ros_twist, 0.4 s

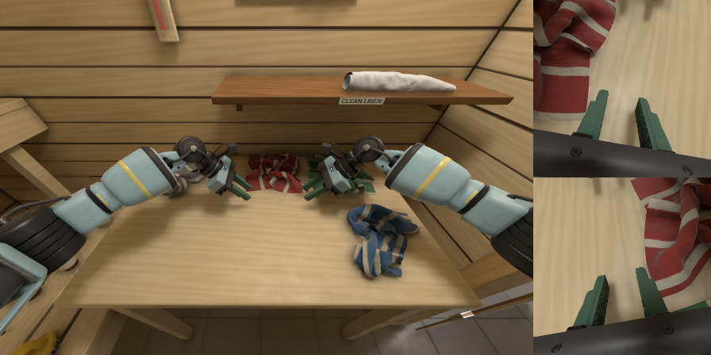R 608 -132 847, 0 67 -74, 100 0 0, 34. L 610 63 847, -1 -67 -74, -100 1 0, 34. Base. Head 0 42. Camera 216 0 1262, 74 0 -67, 0 -100 0

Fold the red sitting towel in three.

right_twist: {linear: {x: 0.079, y: 0.000, z: -0.018}, angular: {x: 0.00, y: 0.00, z: 0.00}}
right_gripper: {position: 0.034}
left_twist: {linear: {x: 0.084, y: 0.000, z: -0.016}, angular: {x: 0.00, y: 0.00, z: 0.00}}
left_gripper: {position: 0.034}
cmd_vel: {linear: {x: 0.000, y: 0.000}, angular: {z: 0.000}}
head: {pan: 0.00, tilt: 0.00}
